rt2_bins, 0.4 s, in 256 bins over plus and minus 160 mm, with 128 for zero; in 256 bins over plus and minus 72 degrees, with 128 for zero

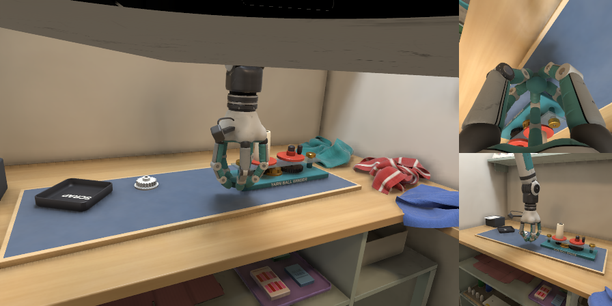R 542 110 68, 0 -1 -100, 100 9 0, 26, tips 0 -20 146, 21 -8 147, 13 18 147, -12 16 146, -18 -6 146. Camera -28 181 289, 96 -8 -27, -7 -100 5

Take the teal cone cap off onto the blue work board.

0 123 131 99 128 128 128 237 128 128 128 128 128 128 128 128 128 128 128 128 128 128 128
